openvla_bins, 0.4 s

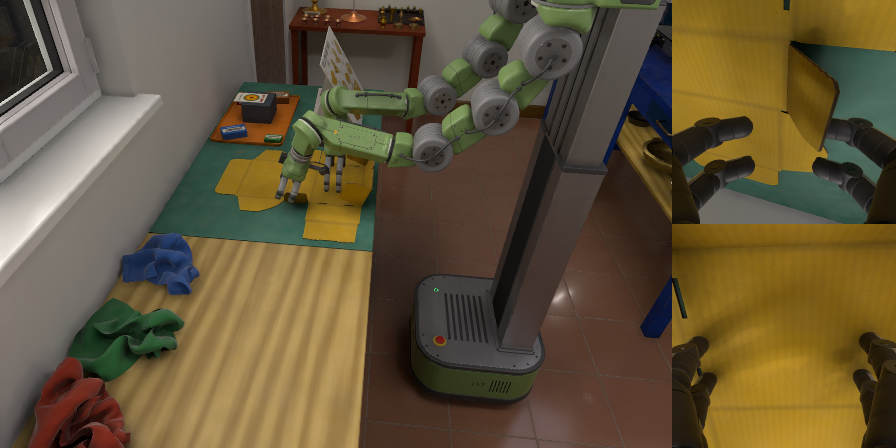R -3 -156 1586, -2 78 62, -11 62 -78, 126, tips 18 -73 147, 18 73 147, -18 73 147, -18 -73 147. L -146 -103 1451, -34 54 77, -12 79 -61, 47, tips 19 31 131, 18 -32 130, -18 -32 131, -18 32 131. Base. Camera 877, 2 -78 -62

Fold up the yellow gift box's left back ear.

128 128 128 128 128 128 232 128 128 128 128 128 128 128 128 128 128 128 128 132 104 156 146 129 126 93 128 128 128 128 128 128 128 128 128 128 128 128 128 128 128
